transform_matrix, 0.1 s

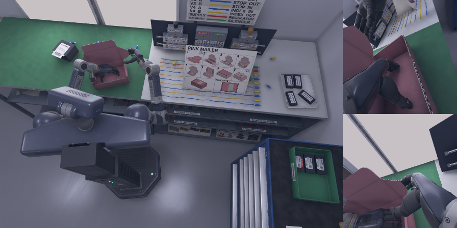R 576 -122 1011, 21 91 -35, 97 -22 1, 68, tips 15 6 125, 21 89 125, 4 90 126, -13 90 121, -27 88 110. L 524 20 865, 2 -3 -100, -34 94 -3, 96, tips 15 13 122, 21 -106 124, 4 -107 125, -12 -107 122, -28 -102 103. Base. Camera -317 -346 2140, 38 -2 -92, -9 -100 -1
right matrix: 0.072 0.975 0.211 0.576 0.339 -0.223 0.914 -0.122 0.938 0.006 -0.346 1.011; gripper: 0.068; thumb: 0.015 0.006 0.125; index: 0.021 0.089 0.125; middle: 0.004 0.090 0.126; ring: -0.013 0.090 0.121; little: -0.027 0.088 0.110
left matrix: -0.939 -0.345 0.022 0.524 -0.345 0.938 -0.028 0.020 -0.011 -0.034 -0.999 0.865; gripper: 0.096; thumb: 0.015 0.013 0.122; index: 0.021 -0.106 0.124; middle: 0.004 -0.107 0.125; ring: -0.012 -0.107 0.122; little: -0.028 -0.102 0.103
base: 0.000 0.000 0.000

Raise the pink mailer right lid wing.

right matrix: 0.124 0.934 0.334 0.564 0.324 -0.356 0.876 -0.109 0.938 0.000 -0.347 1.011; gripper: 0.067; thumb: 0.015 0.007 0.125; index: 0.021 0.088 0.125; middle: 0.004 0.088 0.126; ring: -0.012 0.088 0.121; little: -0.027 0.090 0.109
left matrix: -0.939 -0.345 -0.003 0.523 -0.345 0.939 -0.005 0.020 0.004 -0.004 -1.000 0.846; gripper: 0.090; thumb: 0.014 0.007 0.123; middle: 0.002 -0.106 0.127; ring: -0.013 -0.107 0.122; little: -0.028 -0.104 0.102
